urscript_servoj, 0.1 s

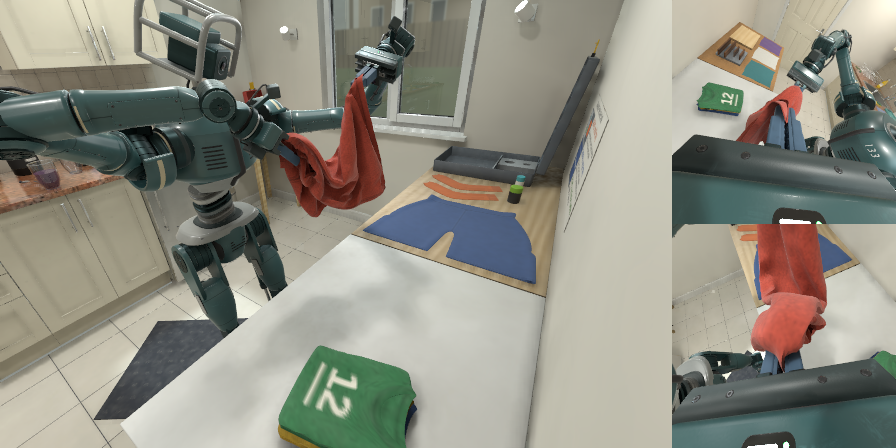R joints 129 49 -108 117 -48 45 -20, 406 -40 1251, 16 71 -69, 98 -21 1, 5. L joints 90 38 -42 75 -50 92 -23, 476 132 1395, -9 -91 -41, -97 -2 25, 3. Torso joints 478. Base. Camera 886 -539 1460, -51 70 -49, 82 57 -3
servoj([2.2515, 0.8487, -1.8915, 2.0368, -0.8459, 0.7805, -0.3528]) # right
rq_move(244) # right
servoj([1.5685, 0.6702, -0.7285, 1.3161, -0.8694, 1.6004, -0.4037]) # left
rq_move(249) # left
set_torso([0.478])
set_base([0.000, 0.000, 0.0000])

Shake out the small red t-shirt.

servoj([2.2273, 0.8448, -1.8858, 2.0221, -0.8369, 0.8046, -0.3929]) # right
rq_move(249) # right
servoj([1.5993, 0.6621, -0.7082, 1.3295, -0.9152, 1.5863, -0.4940]) # left
rq_move(254) # left
